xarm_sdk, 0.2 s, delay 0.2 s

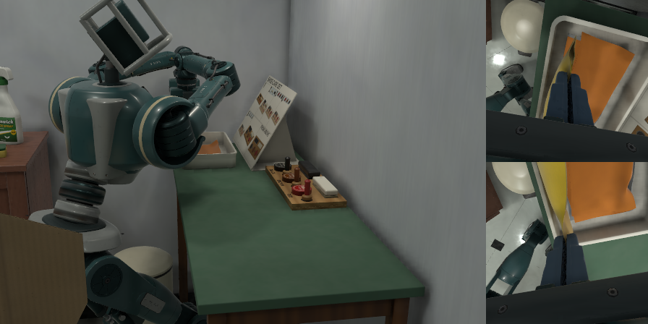R 426 168 153, 1 0 -100, 82 -57 1, 2. L 544 326 153, 0 0 -100, 81 -58 0, 2. Base. Camera -784 -1276 584, 69 67 -29, 70 -71 1
right.set_servo_cartesian([425.5, 168.2, 153.0, 179.5, -0.3, 55.2])
right.set_gripper_position(18)
left.set_servo_cartesian([544.0, 325.9, 152.5, -179.9, -0.1, 54.6])
left.set_gripper_position(18)
base.move(0.0, 0.0, 0.0)

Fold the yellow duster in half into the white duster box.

right.set_servo_cartesian([436.8, 160.5, 131.7, 179.5, -0.5, 55.2])
right.set_gripper_position(5)
left.set_servo_cartesian([553.1, 319.7, 130.8, -180.0, 0.2, 55.0])
left.set_gripper_position(0)
base.move(-0.1, -0.1, 0.0)
